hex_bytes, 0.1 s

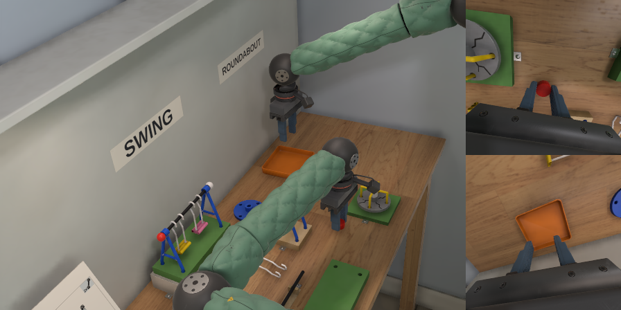R 77 863 1374, 0 100 0, -59 0 -81, 42. L 180 955 1069, 0 100 0, -60 0 -80, 27. Base. Camera 980, -6 56 83, 99 10 0

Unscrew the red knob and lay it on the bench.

8008008008008008009F38017FE81C800800800D95800800800
